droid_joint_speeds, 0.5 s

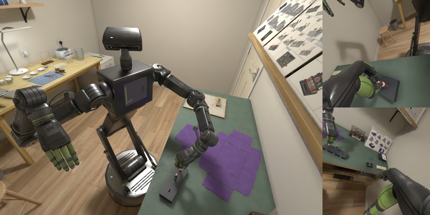R joints -26 68 82 129 93 -110 18, 256 -441 342, 0 0 -100, 100 0 0, 96, tips 15 -12 123, 21 106 124, 4 106 125, -13 107 122, -28 104 102. L joints 76 11 -83 58 112 -77 -79, 500 -26 97, 1 0 -100, 50 87 1, 5, tips 15 -38 123, 23 -58 125, 6 -57 124, -10 -43 56, -22 -42 51. Torso joints 450. Base. Camera 724 -485 835, -53 60 -60, 72 69 6

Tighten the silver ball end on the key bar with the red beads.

[0.00, 0.00, 0.00, 0.01, 0.01, 0.00, 0.01, 0.00, 0.000, 0.000, 0.000, 0.000, 0.000, 0.000, 0.000, 0.000, 0.000, 0.000, 0.000, 0.000, 0.000, 0.000, 0.000, 0.03, -0.23, 0.01, -0.41, 0.01, -0.38, -0.55, 1.00, -0.001, -0.001, 0.000, 0.002, 0.001, 0.000, -0.002, 0.003, -0.001, 0.000, 0.000, 0.000, 0.000, 0.000, 0.000, 0.000, 0.000, 0.000, 0.000]
